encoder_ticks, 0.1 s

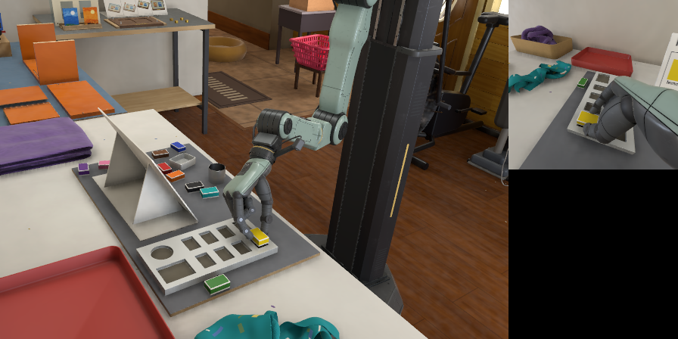R joints -26 2 113 8 -70 33, 535 300 51, -3 48 -88, 100 6 0, 12, tips 20 35 148, 21 77 150, 8 54 76, -14 52 67. Torso joints 584. Base. Camera 1016 1057 689, -46 -75 -47, -87 49 6
1754,2073,3331,2136,1251,2420,12,20,35,148,21,77,150,8,54,76,-14,52,67,584,0,0,2048

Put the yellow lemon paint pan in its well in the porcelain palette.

1753,2071,3327,2135,1256,2420,0,21,47,146,23,66,147,8,54,76,-14,52,67,584,0,0,2048
